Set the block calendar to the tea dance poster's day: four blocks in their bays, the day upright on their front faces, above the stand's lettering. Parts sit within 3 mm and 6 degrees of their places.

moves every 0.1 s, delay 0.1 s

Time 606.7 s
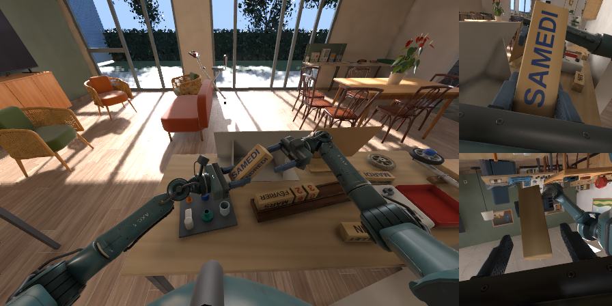C537 R532584350408514463539511409073e592586296 L517594342592507540539510408048e415601266

hold
R500500500
R496501499
R490501498500500499500 L500499500500499499500
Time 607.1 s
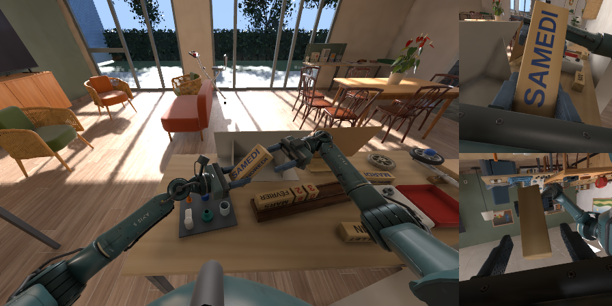C537 R532584350408514463539511409073e592586296 L517594342592508539539510408048e415601266

R483501495
R476502493499500498500
R473503492
R474504491
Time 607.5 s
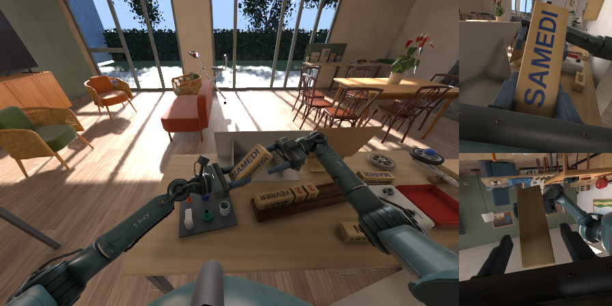C537 R524585347409516462539509409073e590589295 L517593342591507540540509409048e415601266

R479504492
R485502495
R492501497e494504499
hold
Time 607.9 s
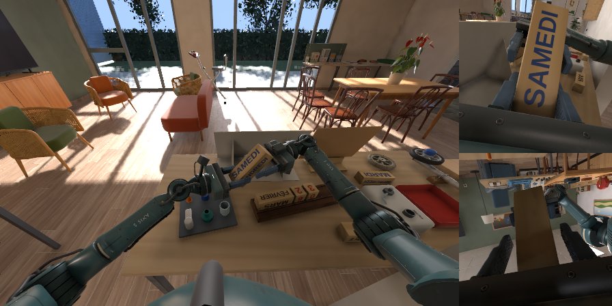C537 R516586344409516462539509409073e588592294 L517594342591507540540510409048e415601266

hold
R500500500
R500500500500500500460
R500500500500500500460
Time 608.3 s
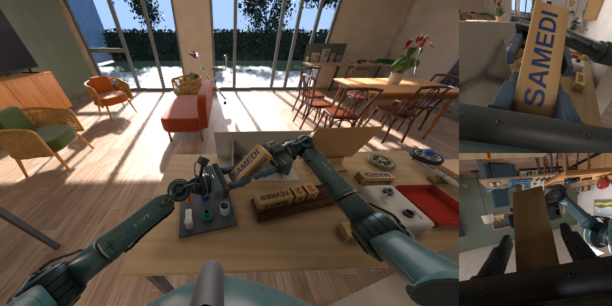C537 R516587344409516462539509409071e587592294 L517594342591507540540509409048e415601266

R500500500500500500460
R500499500500500500460
R500499500500500500460
R500499500500500500490 L500500500
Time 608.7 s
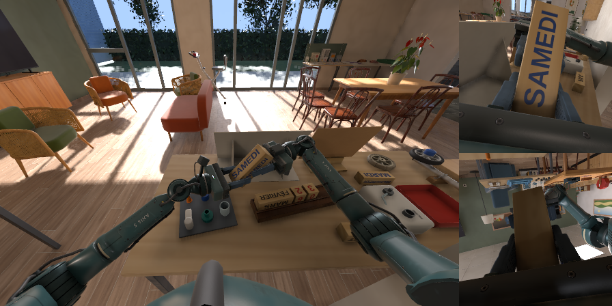C537 R516587344409516462540509409048e587592294 L517594342592507540539510408048e415601266

R500500500500500500490
R500500500500500500490
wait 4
L500500500500500500520
hold
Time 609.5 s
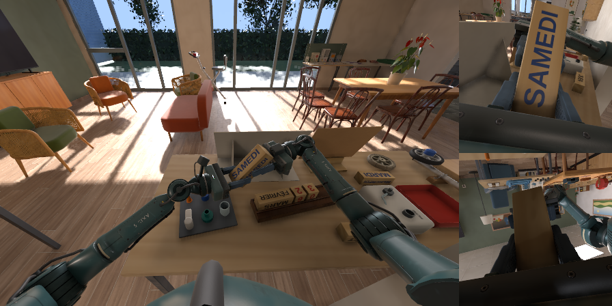C537 R516587344409516461540509409048e587592294 L517594342591507540539510409048e415601266

hold
hold
hold
hold
L497500498
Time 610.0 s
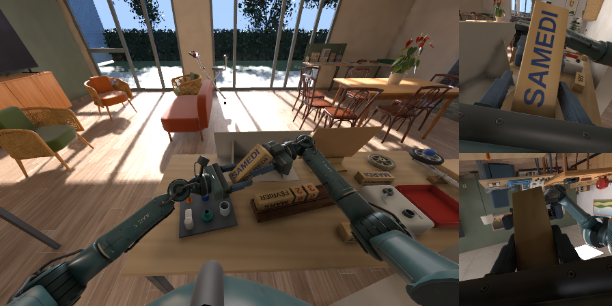C537 R516587344409516462540509409048e587592294 L517594342591507540539510409068e415601266

L492499496
L482498494500501500500
L471497490499502500500
R500496496500500503500 L464498495497504500500
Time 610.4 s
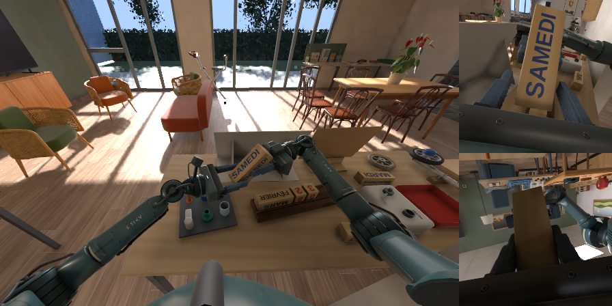C537 R516587344409516462540509409048e587592294 L509593339592507539538509408068e409601262

R500490487501498507500 L462496506494507500500
R501483475501495513500 L467498520491509498500
R504475458500488519500 L471499539489508496500
R504466454500488524500 L486504541487510494500
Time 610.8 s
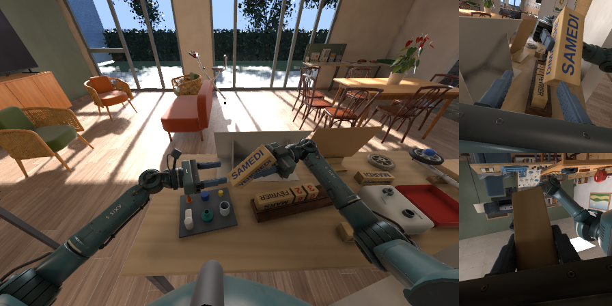C537 R517578331411495454544519412048e589597288 L494593349597508524525493403068e408597266

R507464452501489527500e492523475 L498508541487509494500
R510464454500489528500e487523477 L511511531487509497500
R512465457500488528500e485520479 L524514519486510501500
R515466460500487527500e483517482 L527513508487510504500
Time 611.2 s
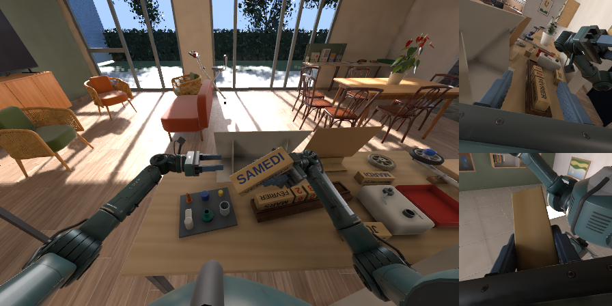C537 R521564314426466442547535419048e585606278 L499597360599507509511476404068e423590283

R518468464499487527500 L523510499490507505500
R521470468498487527500 L514507496495504504500
R524472471498487527500 L506504497498502502500
R528476476497487527500
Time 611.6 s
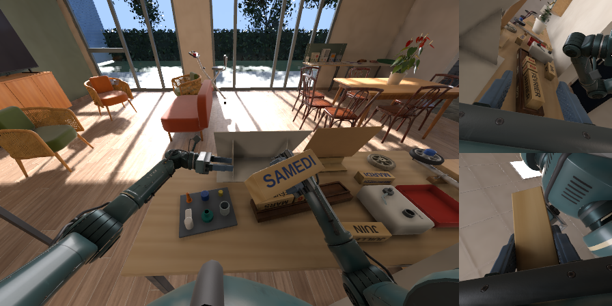C537 R530551300457440432545551427048e577612271 L505600359599512500504467406068e428587288

R531479481496487526500e477510487
R534482485495487526500e476509487
R537486489495486526500e478508487
R539491494494486525500e480506488
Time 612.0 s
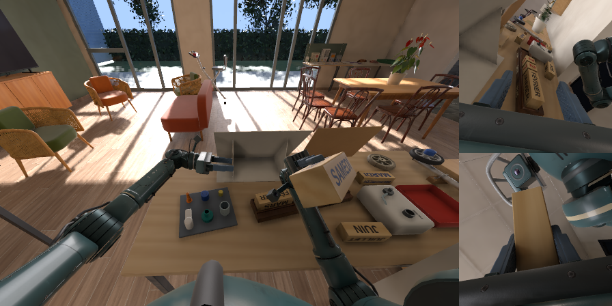C537 R545544294497426433537562430048e568616265 L505600360599512500505467406068e428587288

R542496499493486525500
R543501504492487525500
R545506508491487524500
R545511512490486523500
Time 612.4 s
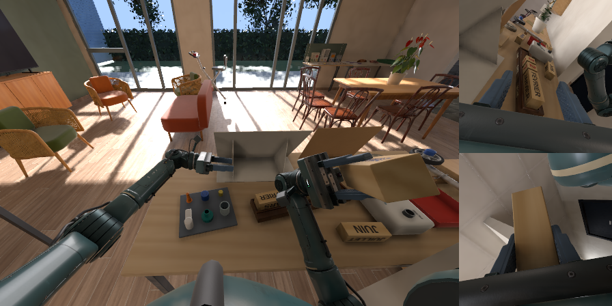C537 R566545296542425448526565428048e561618259 L505600360599512501505467406068e428587288

R546516516489486524500e485504484
R546521520488487524500e485503484
R545526524487487523500e488502485
R543531526486487522500
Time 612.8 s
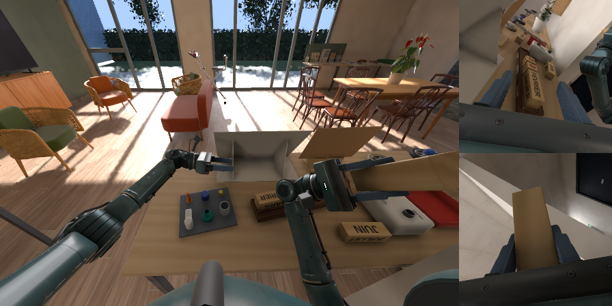C537 R584553304571436470520559422048e556619253 L505600360599512501505467406068e428587288

R541536527485488522500
R539539530485488523500e499501491
R536542531484489522500e500501495
R533544532484489522500e502501498
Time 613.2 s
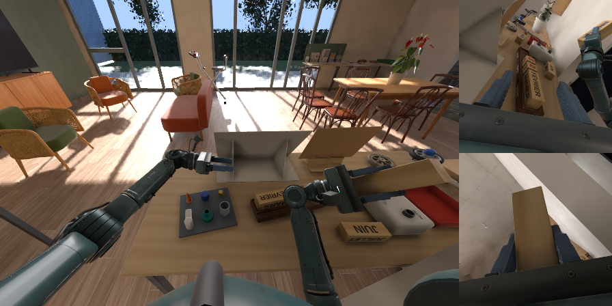C537 R602572319593463499517544412048e555619249 L505600359599512501505467406068e428587288

R529545532484490522500e503500501
R526545531483490522500e504499504
R523546530483491523500e499499508
R518544528484492523500e500499512
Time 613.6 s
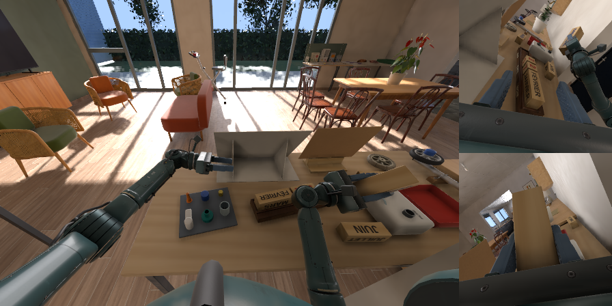C537 R611590330598493516517529406048e555619251 L505600360599512501505467406068e428587288

R514542526484492523500e500498516
R511538524484492523500e500497519
R508536522484493524500e503495523
R505532518485495524500e503493526
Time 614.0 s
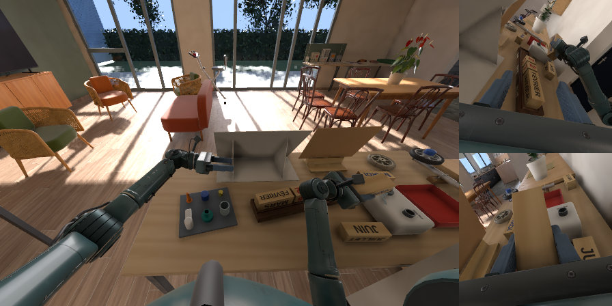C537 R616607341592532523521511403048e555618259 L505600360599512501505467406068e428587288

R503527515487496524500e500492528
R500520511489496521500
R499512507492497516500
R499506504496498509500
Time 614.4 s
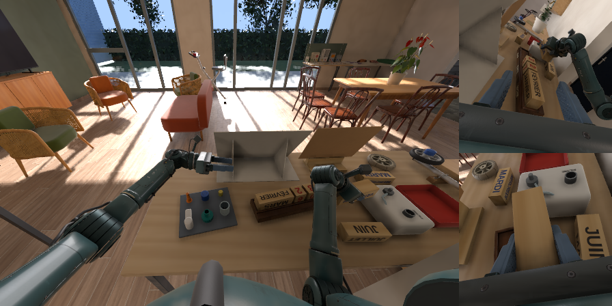C537 R617616346576561520524501403048e555614269 L505600360599512501505467406068e428587288

R499502502499499504500
hold
hold
R499501505
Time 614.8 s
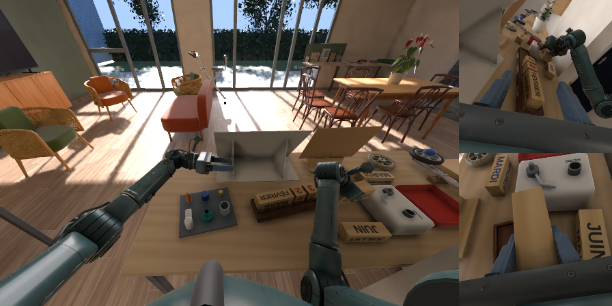C537 R617617347574564520525501403048e555614271 L505600360599512501505467406068e428587288

R498504512499501500500
R497508521499501502500
R495511528499500503500
R494512532
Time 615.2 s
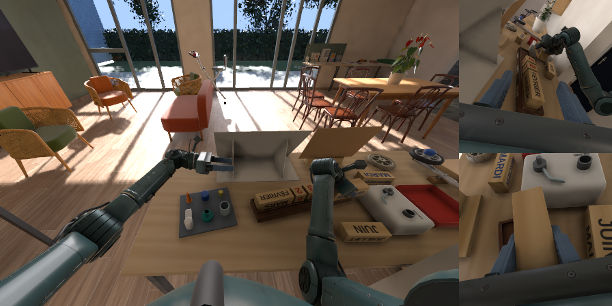C537 R615621355573566518524500403048e555611277 L505600360599512501505467406068e428587288

R494512532500500502500e505487522
R496509524500500503500
R498505515
R498502507
